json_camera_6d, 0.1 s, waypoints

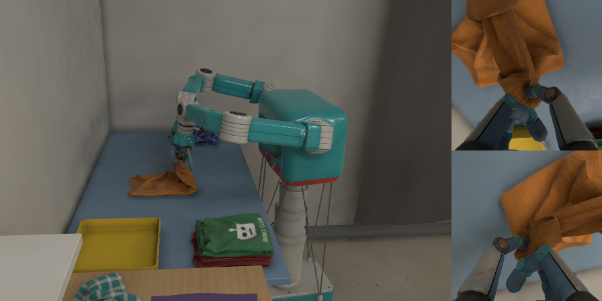R -200 -8 1692, -19 91 36, -84 4 -55, 3, tips 0 -6 122, -17 0 79, 0 11 123, -98 0 106. L -179 44 1568, -19 91 36, 84 -4 55, 4, tips 0 6 122, -17 0 79, 0 -11 124, -98 0 106. Base. Camera 786, 4 -92 -38
{"right": {"position": [-0.200, -0.008, 1.692], "rotation": [0.515, 0.404, -0.756, -0.836, 0.044, -0.546], "gripper": 0.003, "thumb": [0.000, -0.006, 0.122], "index": [-0.017, 0.000, 0.079], "middle": [0.000, 0.011, 0.123], "ring": [-0.098, 0.000, 0.106]}, "left": {"position": [-0.179, 0.044, 1.568], "rotation": [-0.516, -0.402, 0.756, 0.835, -0.041, 0.548], "gripper": 0.004, "thumb": [0.000, 0.006, 0.122], "index": [-0.017, 0.000, 0.079], "middle": [0.000, -0.011, 0.124], "ring": [-0.098, 0.000, 0.106]}, "base": [0.000, 0.000, 0.000]}

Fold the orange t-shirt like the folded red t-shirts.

{"right": {"position": [-0.258, 0.027, 1.693], "rotation": [0.517, 0.392, -0.761, -0.841, 0.069, -0.536], "gripper": 0.000, "thumb": [0.000, 0.000, 0.118], "index": [-0.017, 0.000, 0.080], "middle": [0.000, 0.001, 0.119], "ring": [-0.098, 0.000, 0.106]}, "left": {"position": [-0.237, 0.079, 1.569], "rotation": [-0.514, -0.418, 0.749, 0.827, -0.010, 0.562], "gripper": 0.000, "thumb": [0.000, 0.000, 0.119], "index": [-0.017, 0.000, 0.079], "middle": [0.000, -0.001, 0.119], "ring": [-0.098, 0.000, 0.106]}, "base": [0.000, 0.000, 0.000]}
